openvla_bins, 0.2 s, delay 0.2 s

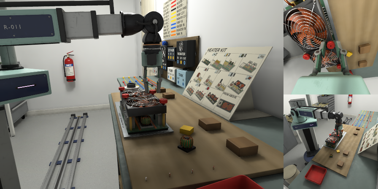R 40 -22 710, 3 97 24, 100 -1 -8, 31. Base. Camera 276, -3 -97 -24

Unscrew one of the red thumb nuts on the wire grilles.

128 128 128 131 216 150 81 128 128 128
